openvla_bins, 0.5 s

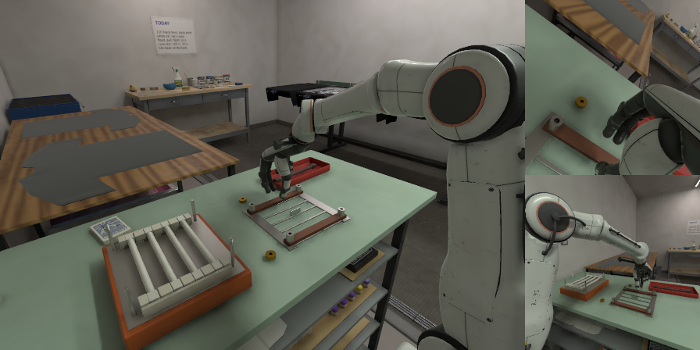R 46 49 882, 3 91 40, -60 -30 74, 38, tips 21 36 177, 34 96 178, 9 97 178, -14 57 94, -30 55 85. Base. Camera 468, -2 -91 -42

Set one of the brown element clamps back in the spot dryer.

130 150 137 128 126 127 73 128 128 128 128 128 128 128 128 128 128 128 128 128 128 128 128 128 128
